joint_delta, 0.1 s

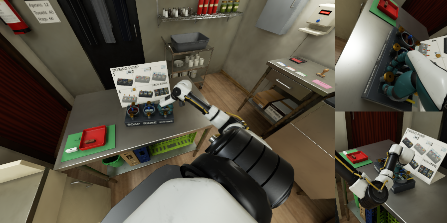R joints 4 48 108 72 -76 -36, 423 -352 104, -1 -1 -100, 64 77 -2, 32, tips 15 23 124, 23 71 125, 6 70 125, -10 40 66, -21 39 60. Torso joints 444. Base. Head -40 50. Camera 50 -55 682, 49 -41 -77, -64 -77 0

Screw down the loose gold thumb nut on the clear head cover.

R606445399569320247499t500500500i500500500m500500500r500500499l500500500 B500500500
